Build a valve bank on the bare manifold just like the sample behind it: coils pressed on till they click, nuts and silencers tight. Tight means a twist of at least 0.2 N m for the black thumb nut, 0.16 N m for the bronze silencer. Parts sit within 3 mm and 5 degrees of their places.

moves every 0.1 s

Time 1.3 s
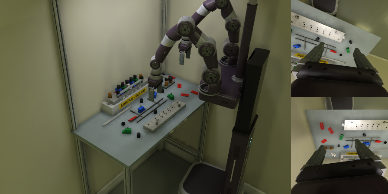C534 R564767747500600500452500412094e613660737 L514784663501600500452500412094e552669657

R501499500 L501499500
B504504496
B513512484
B524522471
L495502499 B533531461
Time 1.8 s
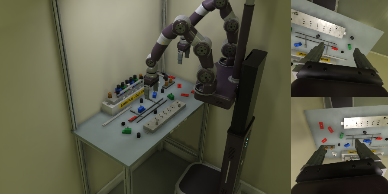C534 R560766748499600500447500415094e608660736 L505783668500600500446500416094e544669658

B537534457
B535533458
B528527465
B518517478
hold
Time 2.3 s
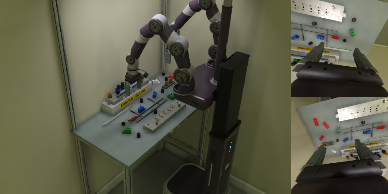C534 R545767751500600500437500423094e594660733 L481785679502600500437501423094e519668665

hold
hold
hold
hold
hold
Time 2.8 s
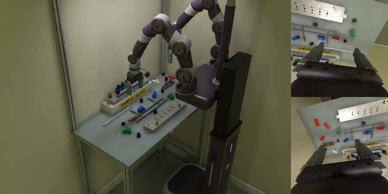C534 R547767751500600500437500423094e593660733 L483784679501600500437500423094e519669665

R500500500
hold
hold
hold
R500498500 L500498500
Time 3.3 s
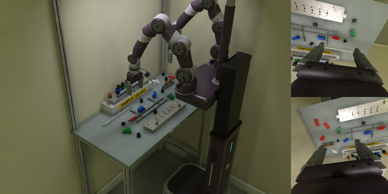C534 R547767751500600500437500422094e593660733 L483784679501600500437500423094e519669665

R500493500e500493500 L500493500e500494500
R501485500e500485500 L501485500e500485500
R502479500e500480500 L501479500e500480500
R502478499e500479500 L502477499e500479500
R502481499e498480501 L502480499e498480501
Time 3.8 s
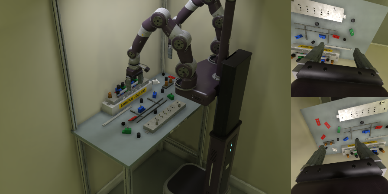C534 R547757751500600500437500423094e594652733 L483775678501600500437500423094e519661665

R501489500e498487501 L501489500e498488501
hold
hold
L501498500
hold
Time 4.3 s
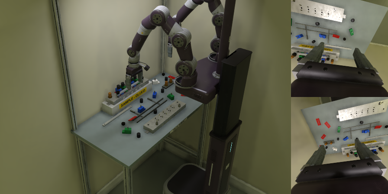C534 R547756751500600500437500423094e593649733 L483773679501600500437500423094e519658665

hold
R502497506500502500478 L500504503500500500478
R502498515500505500500 L497511507500501500500
R501507527500508500500 L494523512
R501517537500512500500 L493534515500502500500
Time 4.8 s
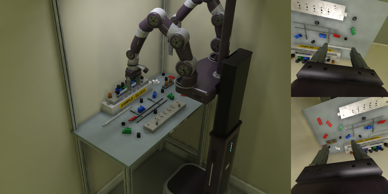C534 R547758760500600500430500429072e591650736 L481781682501600499436500423072e514662668

R501524543500515500500 L494541516498503496500
R502527545501517500500 L495545515496503492500
R503528544501518500500 L497548512495503488500
R503528542501518500500 L499548508494504486500
R503527540502519500500 L501547505494504485500
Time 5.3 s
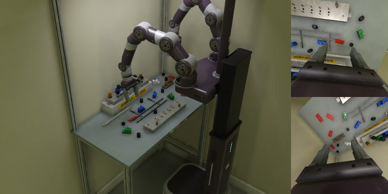C534 R548773784500600499410500456072e581660753 L478807689522597489432507427072e496686680

R503527538502519500500 L501547504493503486500
R503527536501519500500 L501549503493503488500
R502527536501518501500 L502549501494503491500
R502528535502518501500 L501546500495504496500
R503529533501519500500 L500541500496504501500
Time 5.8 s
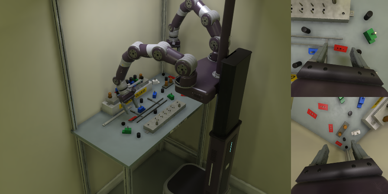C534 R549789805500600500400500490072e576674770 L478833690538589475429511431072e487719687

R503531531501519500500 L500531499497502503500
R502533530501519500500 L500520499498501502500
R501535529501519500500 L500509499
R501537528502518500500
R501540526502518501500
